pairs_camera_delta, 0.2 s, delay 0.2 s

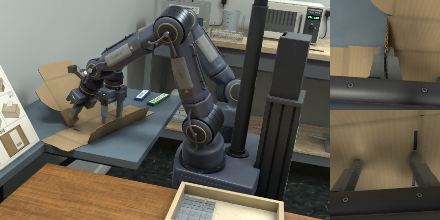R -201 29 1650, -9 94 34, 54 -24 81, 76. L -321 17 1527, -50 68 53, 54 -24 81, 2. Base. Camera 617, 9 -94 -34

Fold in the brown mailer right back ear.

R: position x=-1 y=+9 z=+4 rotation rx=-0.2 ry=+0.2 rz=+0.2 grip=+1 | L: position x=+21 y=+28 z=-4 rotation rx=+2.6 ry=-1.0 rz=+4.6 grip=-2 | base forward=+0 left=+0 turn_left=+0.0
